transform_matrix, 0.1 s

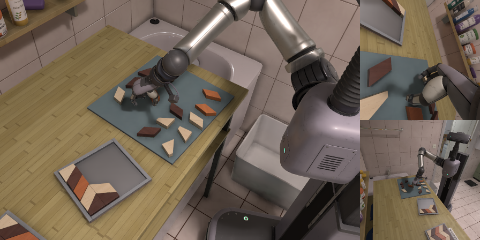R 530 -142 869, -4 -18 -98, 98 16 -7, 30, tips 13 10 104, 13 69 106, 5 36 62, -9 34 55. Base. Camera 350 564 1618, 6 -66 -75, -98 -18 8
matrix: -0.174 0.984 -0.044 0.530 0.971 0.163 -0.177 -0.142 -0.167 -0.074 -0.983 0.869; gripper: 0.030; thumb: 0.013 0.010 0.104; index: 0.013 0.069 0.106; middle: 0.005 0.036 0.062; ring: -0.009 0.034 0.055
base: 0.000 0.000 0.000

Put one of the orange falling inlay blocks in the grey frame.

matrix: -0.439 0.894 0.093 0.521 0.861 0.448 -0.241 -0.197 -0.257 -0.025 -0.966 0.860
